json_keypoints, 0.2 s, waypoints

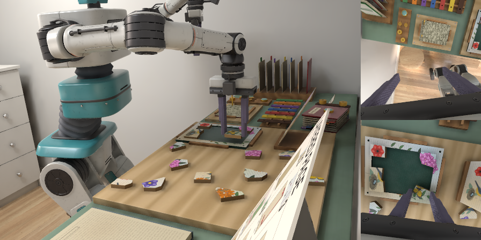R 513 -142 858, 0 0 -100, 95 -32 0, 51. L 370 328 1054, 0 0 -100, 0 -100 0, 128. Base. Camera 518 -1116 1203, -16 94 -30, 99 15 -7
{"right": {"points": [513.7, -142.7, 977.5, 479.4, -131.1, 857.7, 547.0, -153.8, 857.4]}, "left": {"points": [369.8, 328.4, 1173.9, 369.9, 254.4, 1053.9, 370.0, 402.4, 1053.9]}, "base": [0.0, 0.0, 0.000]}

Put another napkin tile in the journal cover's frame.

{"right": {"points": [512.9, -142.9, 973.6, 483.5, -132.7, 853.7, 541.7, -152.3, 853.5]}, "left": {"points": [369.8, 328.5, 1174.0, 369.9, 254.4, 1054.0, 369.9, 402.4, 1053.9]}}
